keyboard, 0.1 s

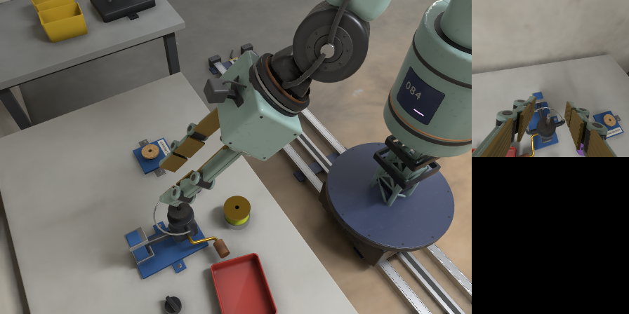R -104 546 366, -65 76 -8, -13 0 99, 58. Camera 1582, 0 80 60, 100 0 0

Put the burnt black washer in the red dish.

> a1 f7
